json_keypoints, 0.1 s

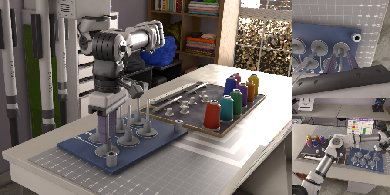R 707 -431 63, 0 -1 -100, 27 -96 1, 34. Base. Camera 1244 -1022 436, -55 77 -32, 81 59 4
{"arm": {"points": [706.8, -430.0, 183.4, 699.4, -405.0, 63.2, 713.8, -456.7, 63.5]}, "base": [0.0, 0.0, 0.000]}

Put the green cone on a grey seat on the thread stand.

{"arm": {"points": [705.8, -429.6, 222.4, 698.5, -404.6, 102.2, 712.8, -456.3, 102.5]}, "base": [-0.3, 0.0, 0.000]}
